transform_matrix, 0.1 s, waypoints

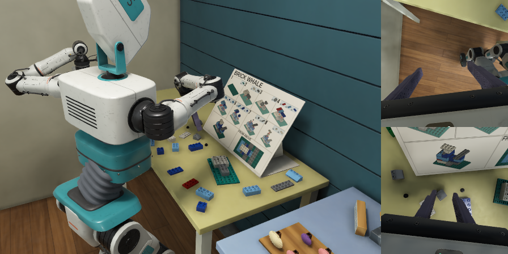R 553 10 859, 25 -18 -95, -60 -80 0, 46. L 220 440 973, 0 0 -100, 0 -100 0, 128. Base. Camera -548 -873 1569, 68 58 -45, 65 -76 1
right matrix: 0.764 -0.595 0.249 0.553 -0.567 -0.803 -0.182 0.010 0.309 -0.002 -0.951 0.859; gripper: 0.046
left matrix: 1.000 0.001 0.000 0.220 0.001 -1.000 -0.001 0.440 0.000 0.001 -1.000 0.973; gripper: 0.128
base: 0.000 0.000 0.000

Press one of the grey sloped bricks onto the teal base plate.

right matrix: 0.472 -0.879 0.071 0.556 -0.871 -0.477 -0.118 0.005 0.138 -0.006 -0.990 0.854
left matrix: 1.000 0.002 0.000 0.220 0.002 -1.000 -0.002 0.440 0.000 0.002 -1.000 0.973
